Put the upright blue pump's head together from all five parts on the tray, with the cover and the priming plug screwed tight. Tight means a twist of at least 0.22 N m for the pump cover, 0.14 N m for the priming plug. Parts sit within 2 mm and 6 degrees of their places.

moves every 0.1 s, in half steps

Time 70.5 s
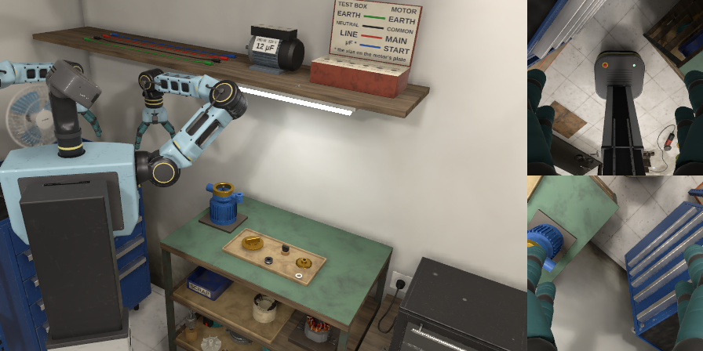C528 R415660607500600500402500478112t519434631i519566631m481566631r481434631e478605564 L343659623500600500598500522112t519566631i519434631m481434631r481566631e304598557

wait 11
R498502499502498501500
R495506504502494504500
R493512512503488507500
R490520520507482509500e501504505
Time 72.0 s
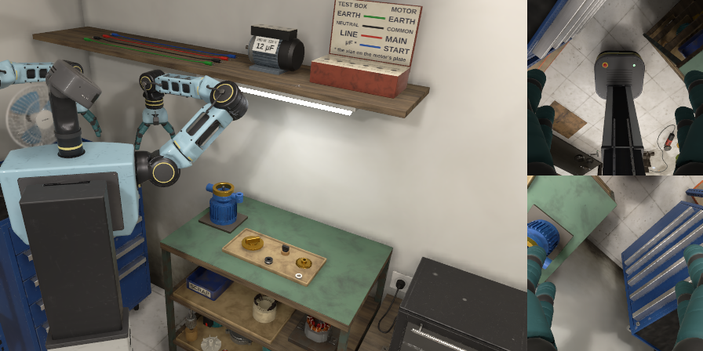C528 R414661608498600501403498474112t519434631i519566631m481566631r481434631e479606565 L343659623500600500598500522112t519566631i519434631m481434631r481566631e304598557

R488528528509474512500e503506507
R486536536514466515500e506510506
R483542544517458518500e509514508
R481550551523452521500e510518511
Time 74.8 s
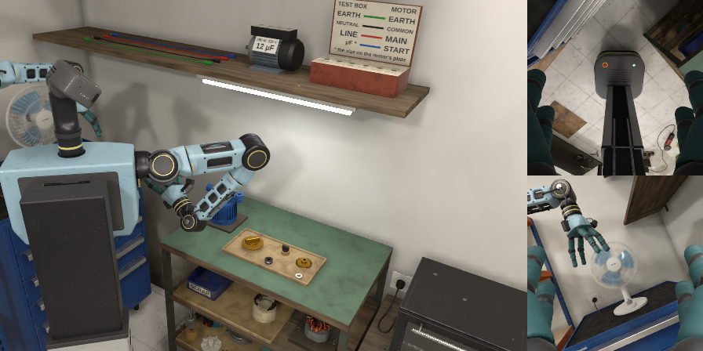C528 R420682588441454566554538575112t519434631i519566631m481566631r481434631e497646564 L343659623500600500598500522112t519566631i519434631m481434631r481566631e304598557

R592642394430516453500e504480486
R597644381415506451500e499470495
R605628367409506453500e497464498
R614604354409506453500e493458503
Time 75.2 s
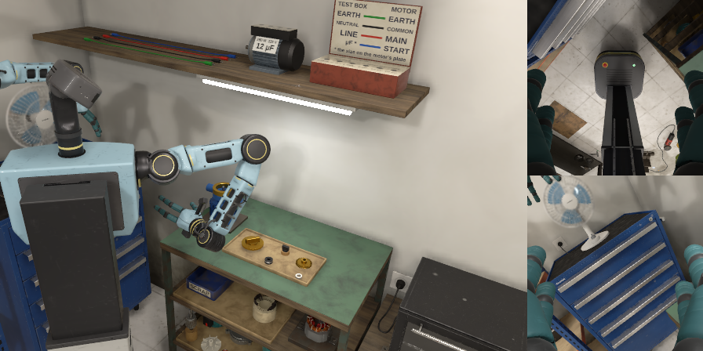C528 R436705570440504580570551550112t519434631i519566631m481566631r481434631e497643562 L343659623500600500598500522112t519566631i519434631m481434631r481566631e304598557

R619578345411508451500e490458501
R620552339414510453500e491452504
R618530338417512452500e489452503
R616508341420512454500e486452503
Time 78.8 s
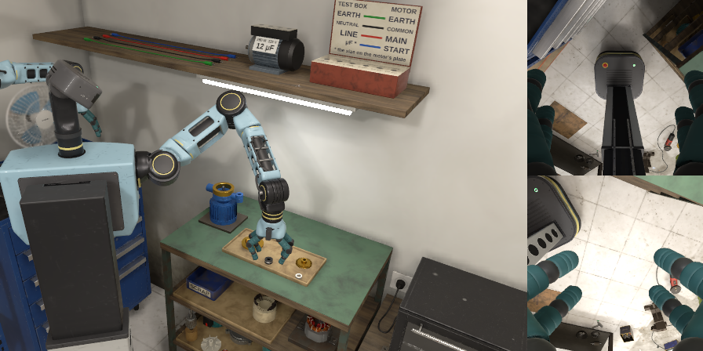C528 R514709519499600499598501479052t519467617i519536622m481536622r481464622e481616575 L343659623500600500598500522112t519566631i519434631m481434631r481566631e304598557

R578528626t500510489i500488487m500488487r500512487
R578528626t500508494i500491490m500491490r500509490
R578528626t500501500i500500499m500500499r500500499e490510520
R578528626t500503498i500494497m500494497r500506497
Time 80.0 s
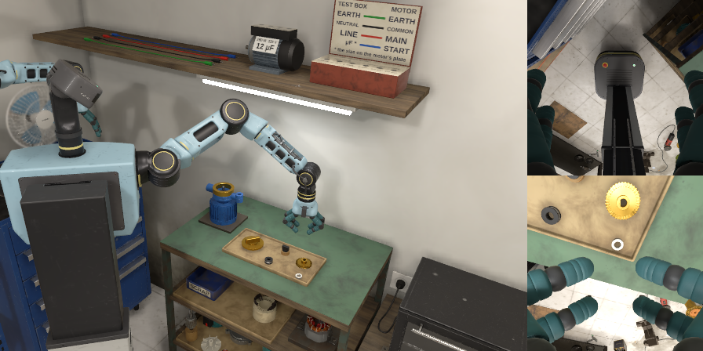C528 R542720565499600499598500479029t519478609i519522609m481522609r481478609e480625583 L343659623500600500598500522112t519566631i519434631m481434631r481566631e304598557

hold
R499498497
hold
R499506495t500501499i500498499m500498499r500502499
R497520489496500500500t500503498i500495497m500495497r500505497e511504490
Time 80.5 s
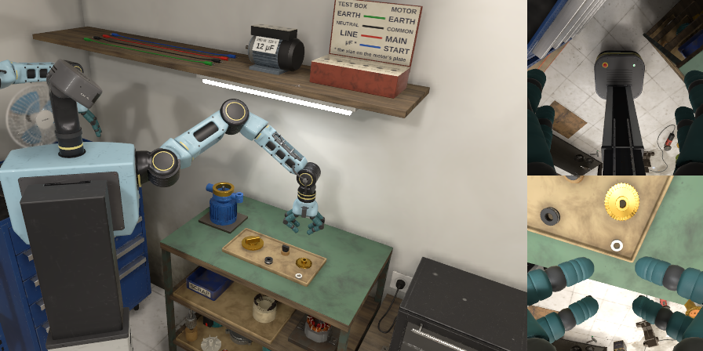C528 R543721565500600500598500479027t519478609i519521609m481521609r481479609e480625583 L343659623500600500598500522112t519566631i519434631m481434631r481566631e304598557

R496542479487500502500t500501499i500498499m500498499r500502499e517518491
R496566472476500504500t500500501i500500501m500501501r500499501e524536491
R496590465468500506500e529560494
R492610458461500507500t500500501m500501501r500499501e536580491
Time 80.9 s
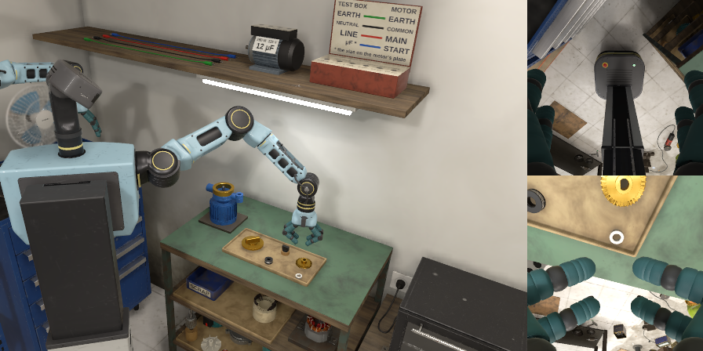C528 R542732560497599486598500479025t519479609i519520609m481521609r481479609e484630581 L343659623500600500598500522112t519566631i519434631m481434631r481566631e304598557

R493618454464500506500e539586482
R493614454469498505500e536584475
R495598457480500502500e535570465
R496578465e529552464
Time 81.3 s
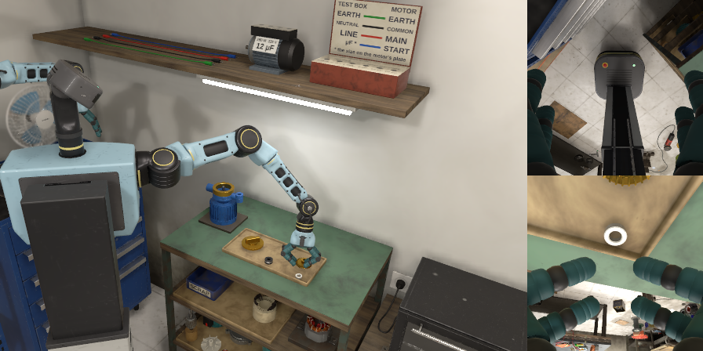C528 R541751553493595470598501479025t519479609i519520609m481521609r481479609e490643577 L343659623500600500598500522112t519566631i519434631m481434631r481566631e304598557

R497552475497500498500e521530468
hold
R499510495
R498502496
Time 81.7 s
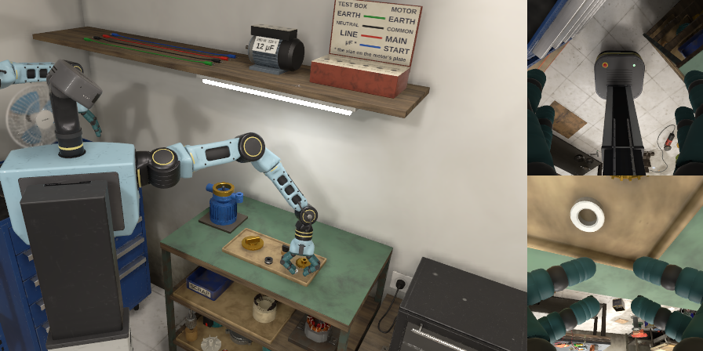C528 R541756551494595469598500479025t519479609i519520609m481521609r481479609e492647574 L343659623500600500598500522112t519566631i519434631m481434631r481566631e304598557

hold
hold
R498486496
R499474497500506500500
R498470499500522500500
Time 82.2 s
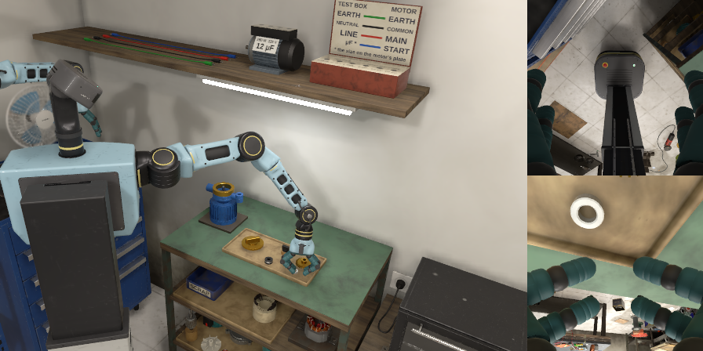C528 R541755550494595469598499479025t519479609i519520609m481521609r481479609e492646574 L343659623500600500598500522112t519566631i519434631m481434631r481566631e304598557

R500472500500546500500e505500491
R501476503500578500500e517506468
R502478504500606500500e526512448
R502482508500624500500e530518439
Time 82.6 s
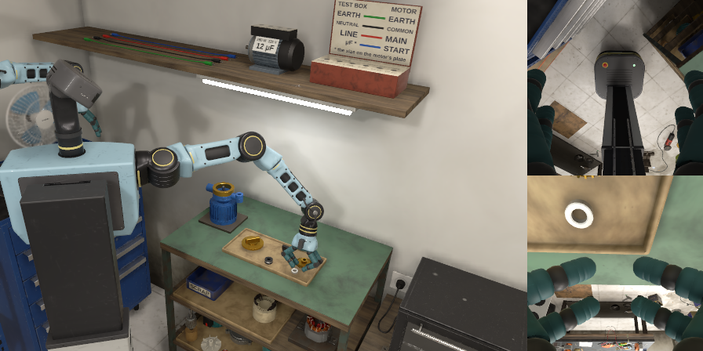C528 R541750552483595473583499445025t519479609i519520609m481521609r481479609e494646571 L342659623500600500598500522112t519566631i519434631m481434631r481566631e304598557

R501484510499632502500
R500488516501636503500
R499492521502636501500
R499494525502636501500
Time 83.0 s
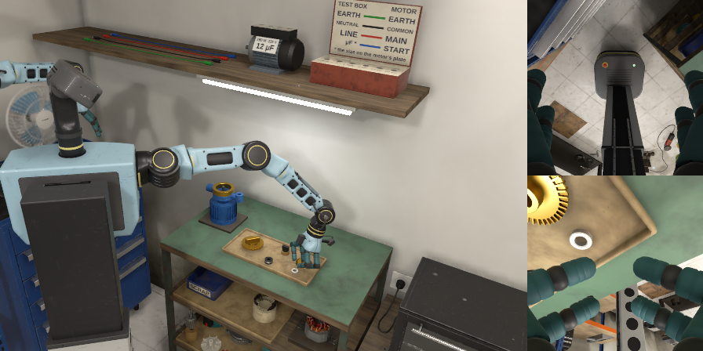C528 R541748555469595492523499403025t519479609i519520609m481521609r481479609e497649563 L343659623500600500598500522112t519566631i519434631m481434631r481566631e304598557

R500496528500636500500e506496483 Le503502502
R500498528500638500500
R499498529502638501500
R498498527503638499500
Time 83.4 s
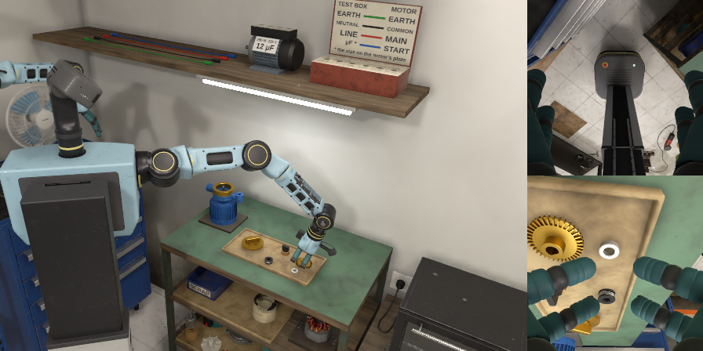C528 R541748560472595516448499415025t519479609i519520609m481521609r481479609e498648562 L343659623500600500598500522112t519566631i519434631m481434631r481566631e304598557

R498500527503638499500
R496502526500638500500
R497506521500636500500
R496510519500636500500
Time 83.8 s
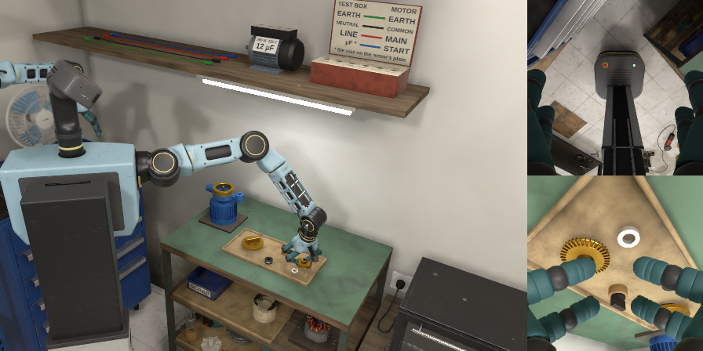C528 R542749565489595530406500467025t519479609i519520609m481521609r481479609e496642566 L343659623500600500598500522112t519566631i519434631m481434631r481566631e304598557

R496514511500630500500
R494516506500614500500
R493520503500590500500
R496526500500558500500
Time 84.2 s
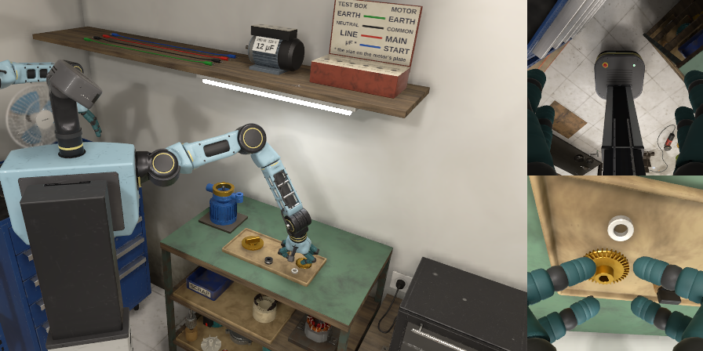C528 R542752567513595530409500541025t519479609i519520609m481521609r481479609e493637569 L343659623500600500598500522112t519566631i519434631m481434631r481566631e304598557

R497528501
R498522499
hold
hold
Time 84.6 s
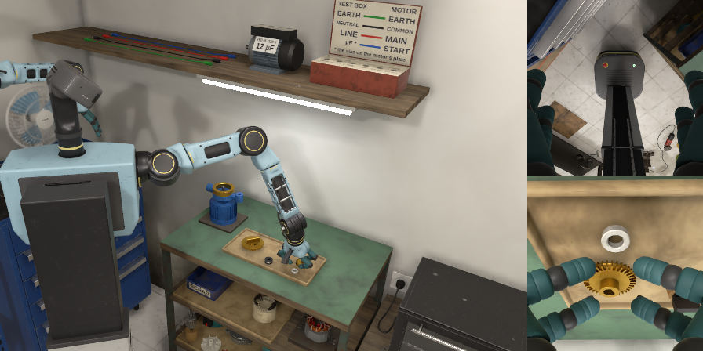C528 R542756568517595528415500553025t519479609i519520609m481521609r481479609e494639568 L343659623500600500598500522112t519566631i519434631m481434631r481566631e304598557

hold
hold
hold
Rt500499500i500502500m500501500r500499500
R499504497
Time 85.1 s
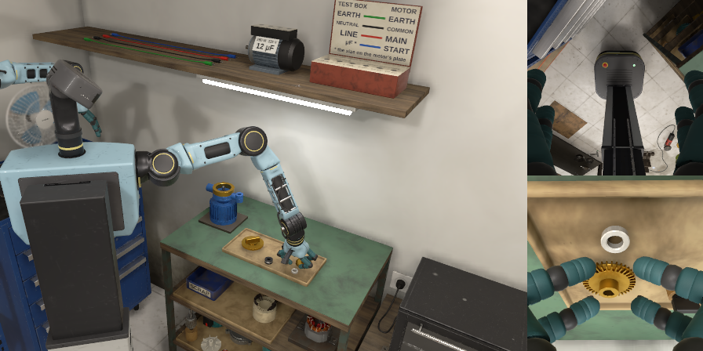C528 R542756568517595528415500553025t519479609i519520609m481521609r481479609e494639568 L343659623500600500598500522112t519566631i519434631m481434631r481566631e304598557

R497508498
R497510498m500501500r500499500
R497510498501502498500
R497510498
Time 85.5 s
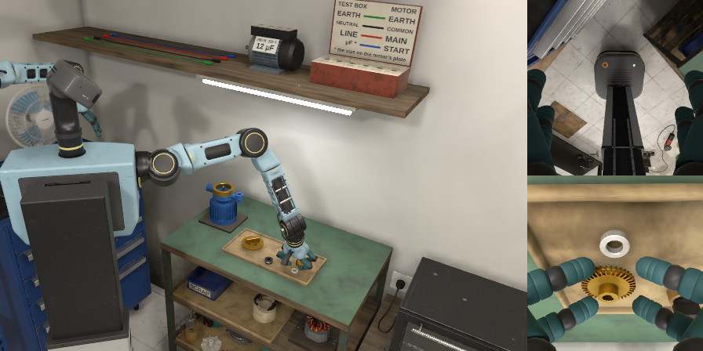C528 R541757568517595528415500553028t519478609i519522609m481522609r481478609e495640567 L343659623500600500598500522112t519566631i519434631m481434631r481566631e304598557

R498510499
R498510499
R498512499
R497512498
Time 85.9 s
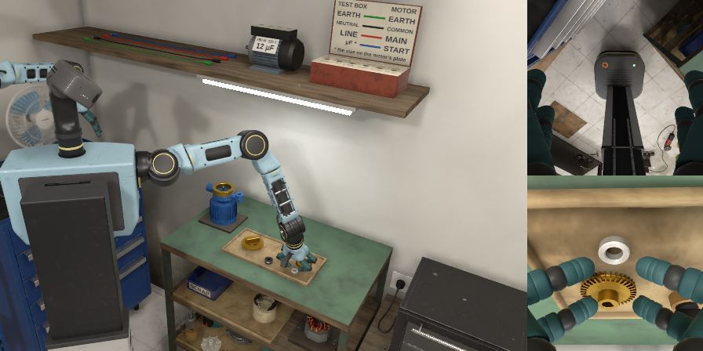C528 R541759568518594528415500553028t519478609i519522609m481522609r481478609e495641566 L343659623500600500598500522112t519566631i519434631m481434631r481566631e304598557

R497512498
R499510497
R499510497
R499510497
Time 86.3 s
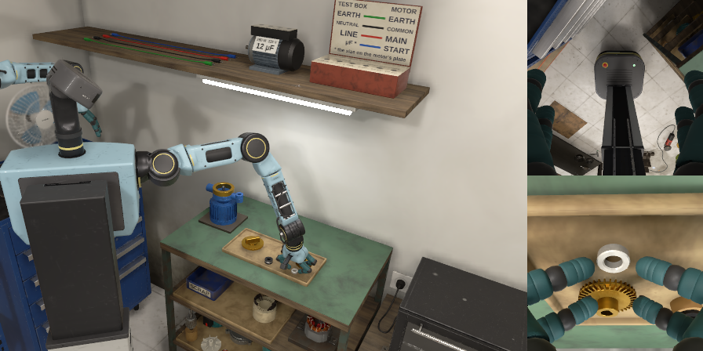C528 R541762568518594528415500553028t519478609i519522609m481522609r481478609e496643565 L343659623500600500598500522112t519566631i519434631m481434631r481566631e304598557

R498510496
R499498497
Ri500500501
hold
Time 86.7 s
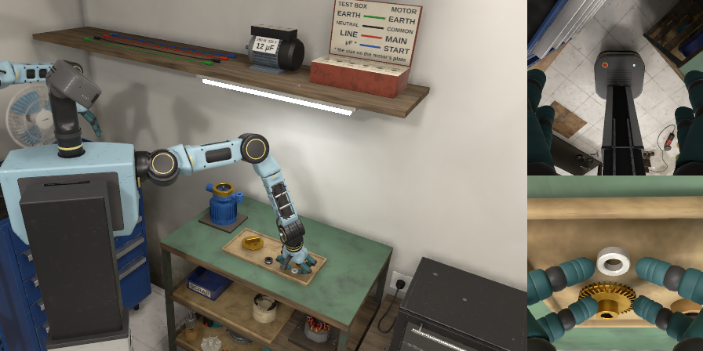C528 R541762568518595527415500553028t519478609i519522609m481522609r481478609e496643565 L342659623500600500598500522112t519566631i519434631m481434631r481566631e304598557

hold
hold
hold
R497494498
R498490499
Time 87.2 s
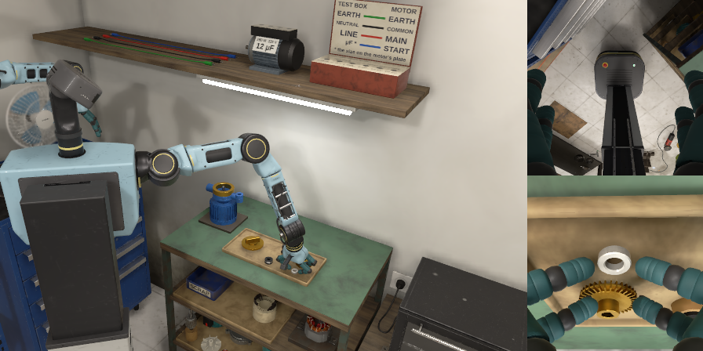C528 R541762568518594528415500553028t519478609i519522609m481522609r481478609e496643565 L343659623500600500598500522112t519566631i519434631m481434631r481566631e304598557

hold
hold
hold
hold
Rt500505500i500495500m500495500r500505500
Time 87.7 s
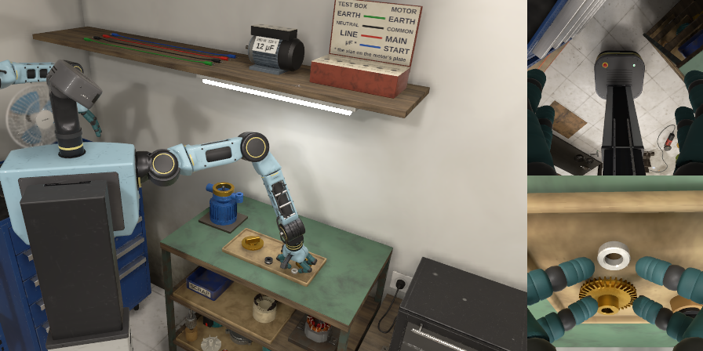C528 R541761568518594528415500553028t519478609i519522609m481522609r481478609e496642565 L343659623500600500598500522112t519566631i519434631m481434631r481566631e304598557

R498498499
Rt500505500i500495500m500495500r500505500
Rt500505500i500495500m500495500r500505500
Rt500505500i500495500m500495500r500505500
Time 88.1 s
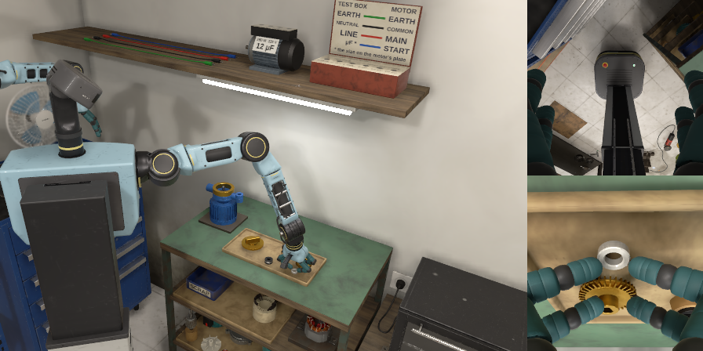C528 R541761568518594528415500553016t519484609i519517609m481516609r481484609e496642565 L343659623500600500598500522112t519566631i519434631m481434631r481566631e304598557

Rt500505500i500495500m500495500r500505500
Rt500500499i500500499m500495500r500505500
Rt500500499i500500499m500495500r500505500
Rm500495500r500505500
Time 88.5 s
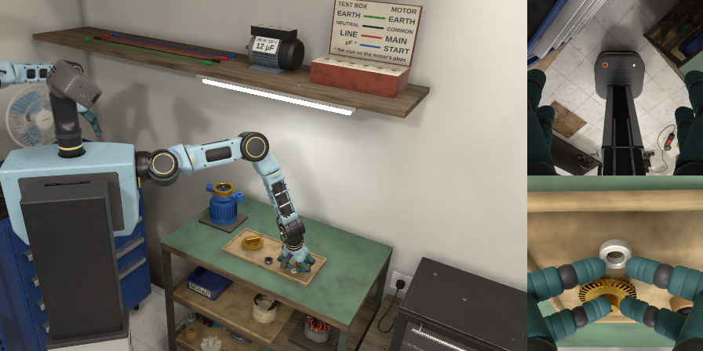C528 R541761568518594528415500553013t519486609i519515609m481510609r481490609e496642565 L343659623500600500598500522112t519566631i519434631m481434631r481566631e304598557

Rm500495500r500505500
Rm500495500r500505500
Rt500502499i500497498m500499498r500501498
Rm500499498r500501498
Ri500496499
hold
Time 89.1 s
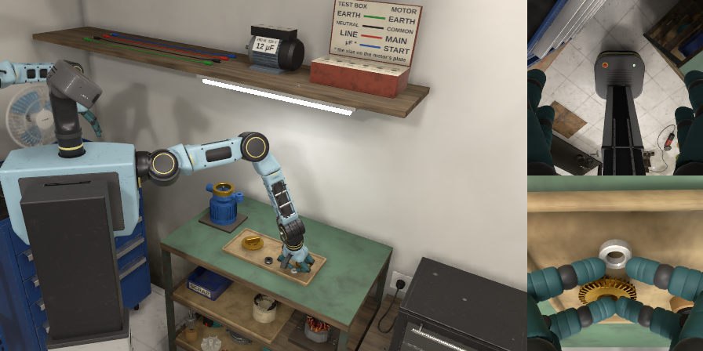C528 R541761568518594528415500553013t519486609i519515609m481507608r481493608e496642565 L343659623500600500598500522112t519566631i519434631m481434631r481566631e304598557

hold
Rt500503499
R499498497
R499494497
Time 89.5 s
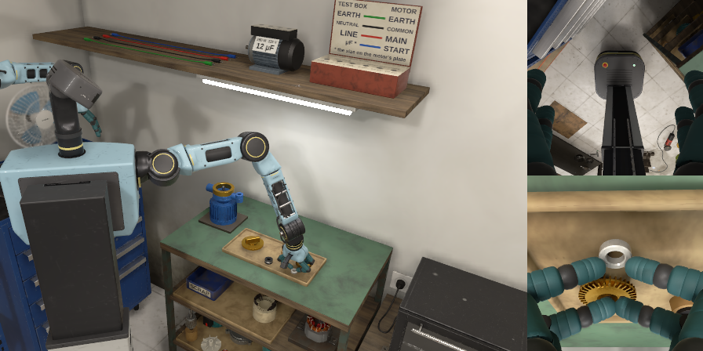C528 R541761568518594528415500553013t519486609i519515610m481507608r481493608e496642566 L343659623500600500598500522112t519566631i519434631m481434631r481566631e304598557

R499492497
R498480499
R497468501
R490448508
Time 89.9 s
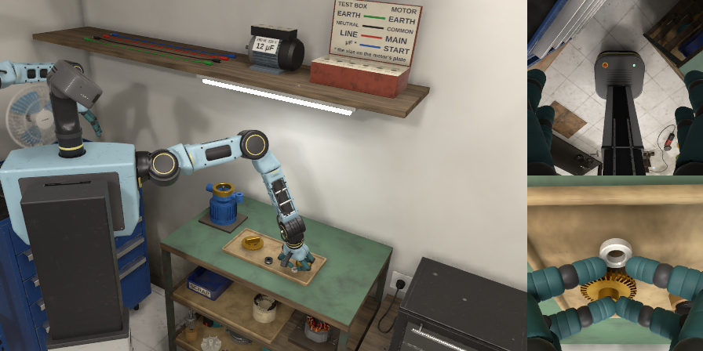C528 R542758568518594528415500553013t519487609i519515610m481507608r481493608e495640567 L343659623500600500598500522112t519566631i519434631m481434631r481566631e304598557

R480430521
R462420545i500495497m500498499r500502499
R443416568
R428418585i500495496
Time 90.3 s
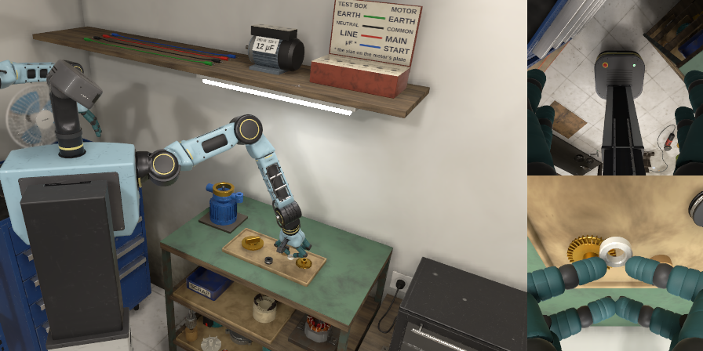C528 R537746574518594528415501553012t519487609i519515610m481507608r481493608e489629573 L343659623500600500598500522112t519566631i519434631m481434631r481566631e304598557

R420418594t500503498i500494496m500497498r500503498
R416420597501502503500
R415420598e421416518
R415420598501502503500e426416500
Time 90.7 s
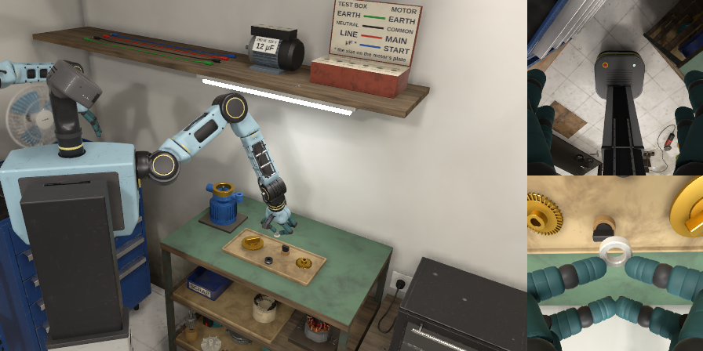C528 R524733590518594527416500554012t519486609i519515610m481506608r481494608e476615579 L343659623500600500598500522112t519566631i519434631m481434631r481566631e304598557

R418424593502502501500e438424483
R442446565e459446482
R467470536
hold
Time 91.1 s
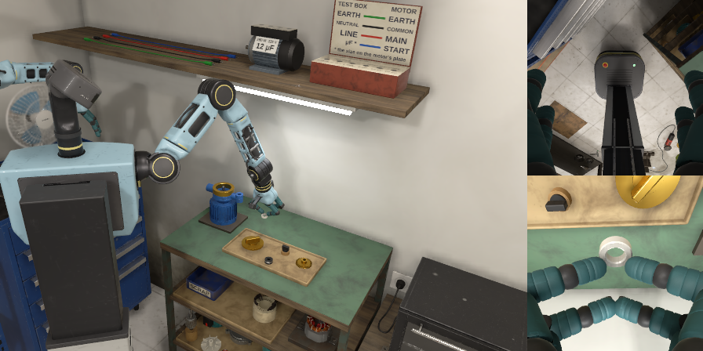C528 R514724602519594527417500555012t519486609i519515610m481506608r481494608e469605577 L342659623500600500598500522112t519566631i519434631m481434631r481566631e304598557

Rt500502499i500496497m500499499r500501499
hold
hold
hold
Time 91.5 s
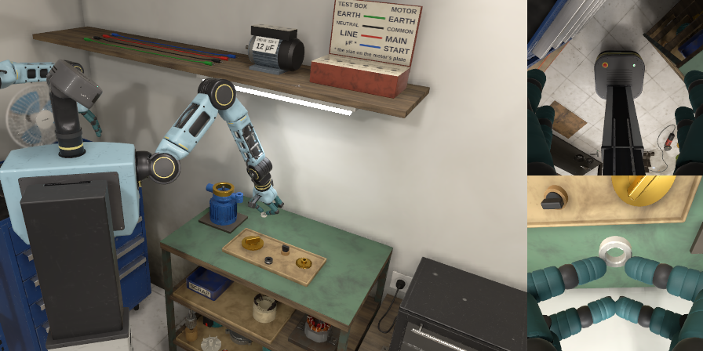C528 R514724603518594528416500555012t519486610i519515609m481507608r481493608e468605577 L343659623500600500598500522112t519566631i519434631m481434631r481566631e304598557

hold
hold
R500488496509498496500e533488445
R500480496517496494500e564482387
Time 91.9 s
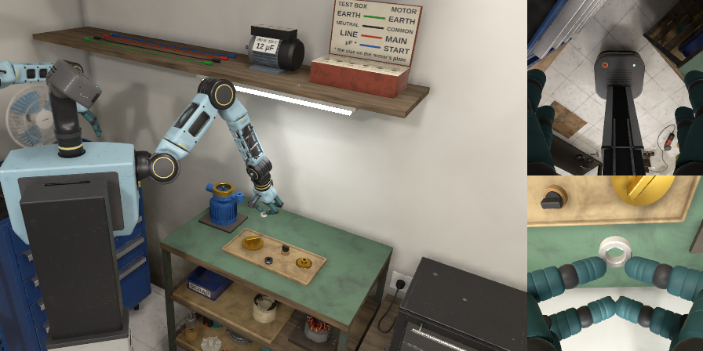C528 R514723603519594529416500555012t519486610i519515609m481507608r481493608e469604575 L342659624500600500598500522112t519566631i519434631m481434631r481566631e304598557

R497474493523494493500e562482374
R493468491526492492500e527484420
R491460495526492492500
R492452502525492489500e480476479
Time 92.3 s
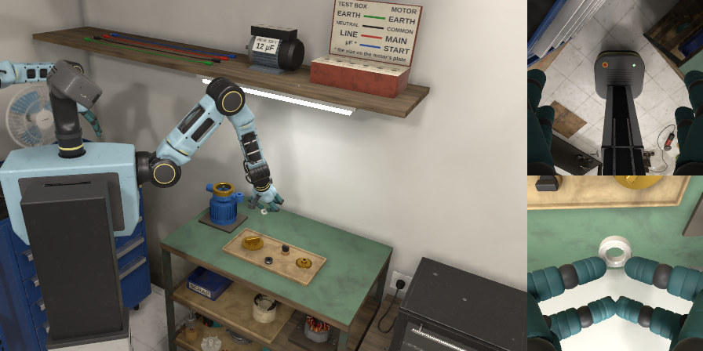C528 R514718602521588542414496551012t519486610i519515609m481507608r481493608e475600560 L343659623500600500598500522112t519566631i519434631m481434631r481566631e304598557

R485450514522494490500e488478462
R477454523520496491500e500484442
R469464533515498495500e508492449
R463476543e505496473
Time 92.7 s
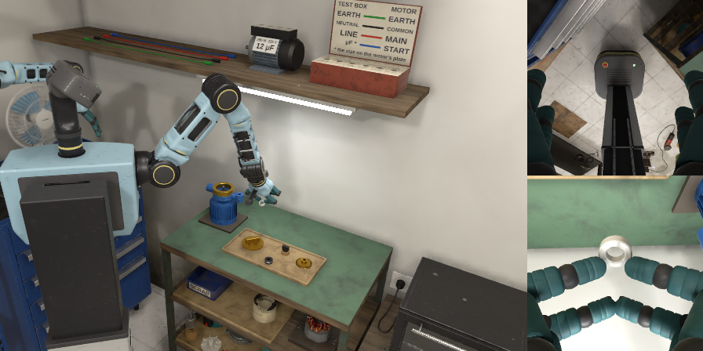C528 R511711607524582552413495549012t519486610i519515609m481507608r481493608e474597552 L342659624500600500598500522112t519566631i519434631m481434631r481566631e304598557

R455486552e499500502
R448492560e495500520
R445494565e491502530
R443494564e492502533
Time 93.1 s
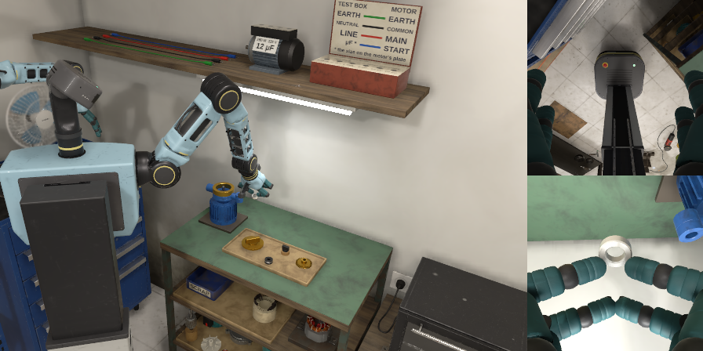C528 R503709616524581554413494548012t519486610i519515609m481507608r481493608e473597554 L343659623500600500598500522112t519566631i519434631m481434631r481566631e304598557

R444494562501502503500e490504536
R444492562499504502500e489504538
R446494563493504503500e488506539
R449496562488506504500e487508541
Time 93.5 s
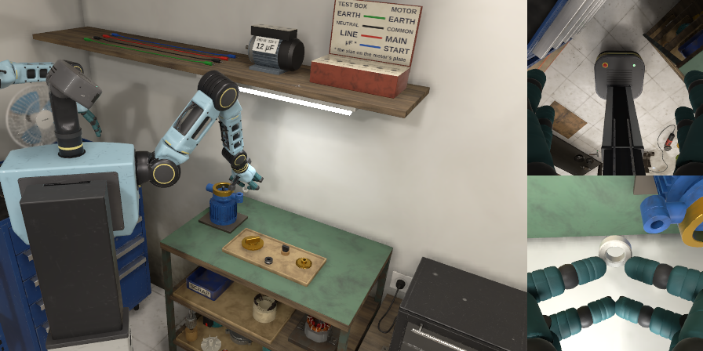C528 R495708627525582552414495550012t519486610i519515609m481507608r481493608e471597560 L343659623500600500598500522112t519566631i519434631m481434631r481566631e304598557

R451498559483506509500t500503498i500496498m500498499e486510543
R453498556480508509500r500502499e489512542
R454498554479508511500t500504497i500495497m500497498r500503498e501518538
R451500554477508512500e526536530
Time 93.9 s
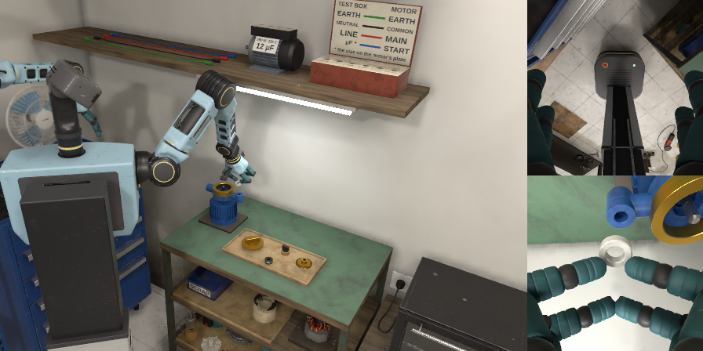C528 R489708636524586544416497554012t519486609i519515609m481506608r481493608e469599567 L343659623500600500598500522112t519566631i519434631m481434631r481566631e304598557

R449502553474508512500e545552527
R449504551475506511500t500503498i500496497m500498499r500502499e551562528
R453504547480504509500t500502499i500497498m500499500r500501500e541562532
R458508542489502507500i500496498e530556532
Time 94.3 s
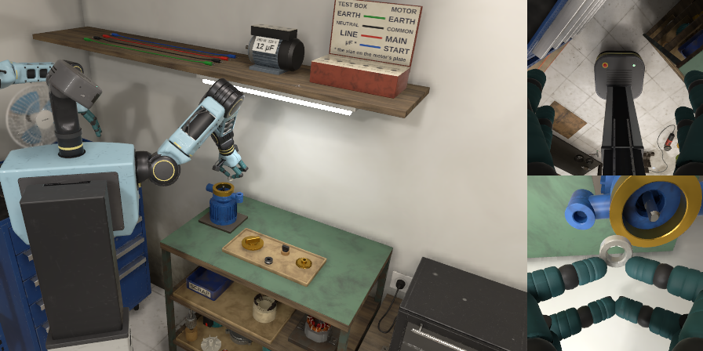C528 R480709646521593529418500558012t519487609i519515610m481506608r481494608e476607572 L343659623500600500598500522112t519566631i519434631m481434631r481566631e304598557

R467514536495502504500m500499499r500501499e518548532
R476522525e508536530
R485528514e501526529
R491528507e497520524
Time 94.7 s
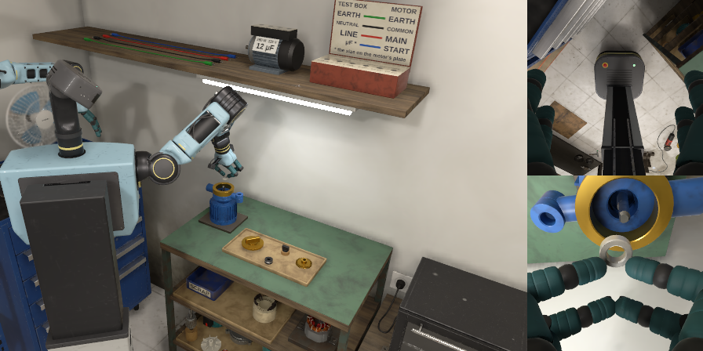C528 R476712651519595526419500558012t519487609i519515610m481507608r481493608e478614577 L343659623500600500598500522112t519566631i519434631m481434631r481566631e304598557

R496524500
hold
hold
hold
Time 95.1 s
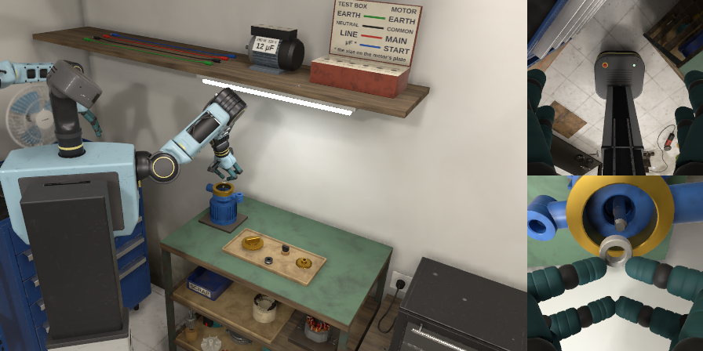C528 R475716652519594527419500558012t519487609i519515610m481507608r481493608e477615578 L343659623500600500598500522112t519566631i519434631m481434631r481566631e304598557

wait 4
R498496499
hold
hold
hold
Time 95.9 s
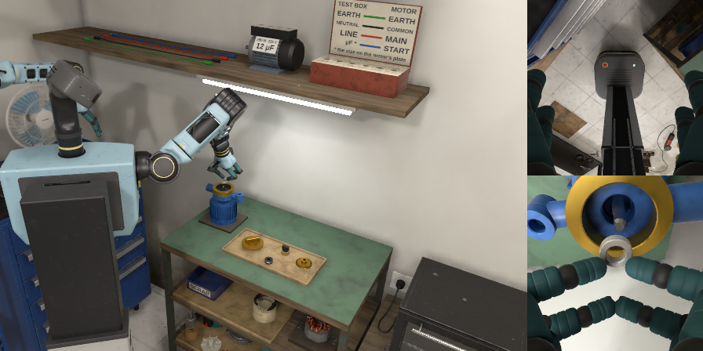C528 R475715652519594527419500558012t519487609i519515610m481507608r481493608e477615578 L343659623500600500598500522112t519566631i519434631m481434631r481566631e304598557

hold
R498502496
R498506496
R498510496
R495510497
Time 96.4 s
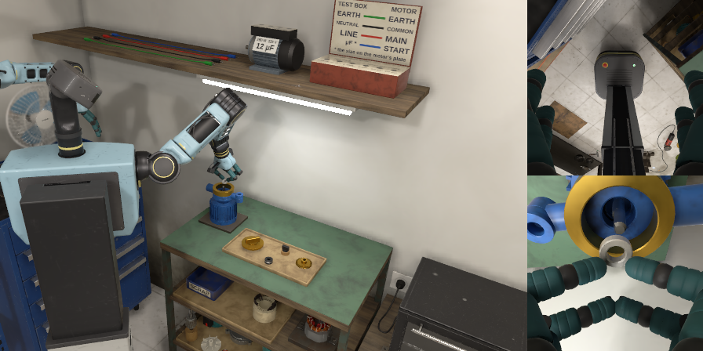C528 R475717652519594527419500558012t519487609i519515610m481507608r481493608e477616579 L343659623500600500598500522112t519566631i519434631m481434631r481566631e304598557

R495510497
R495510497498500499500
R495512497
R497512498
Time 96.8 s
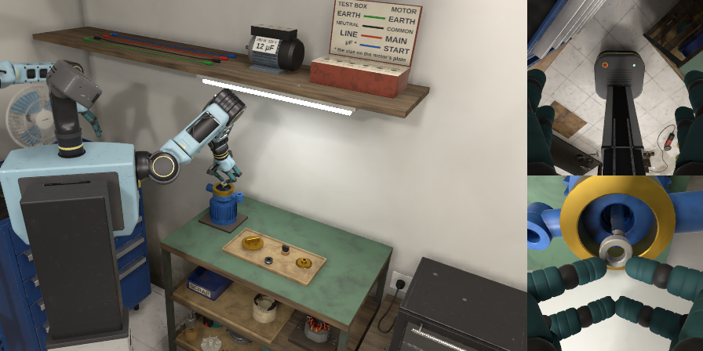C528 R474719652520595526419501558012t519487609i519515610m481507608r481493608e477616580 L343659623500600500598500522112t519566631i519434631m481434631r481566631e304598557

R497512498
R498512496
R498512496
R498512496
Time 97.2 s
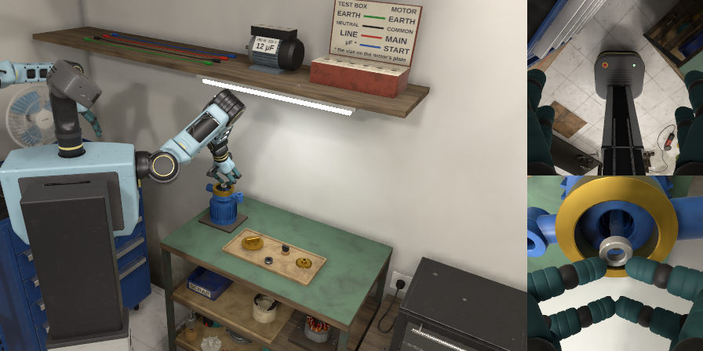C528 R474721652520595526419501558012t519487609i519515610m481507608r481493608e476617582 L343659623500600500598500522112t519566631i519434631m481434631r481566631e304598557

R498512496
R499512497
R499512497
R499512497
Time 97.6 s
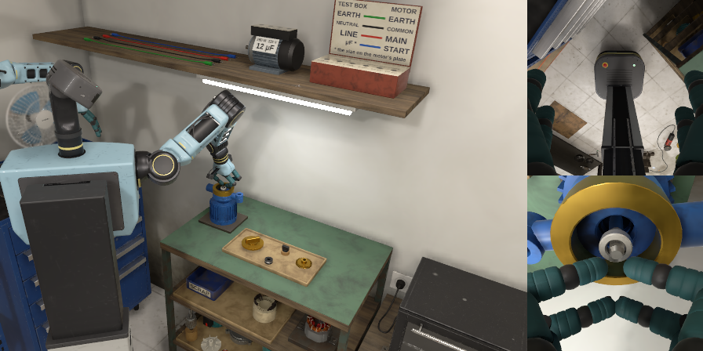C528 R474723652520595526419501558010t519487609i519514609m481507608r481493608e476619583 L343659623500600500598500522112t519566631i519434631m481434631r481566631e304598557

hold
Rt500501500m500498499r500502499
Rt500504501i500496501m500497501r500503501
Rt500504501
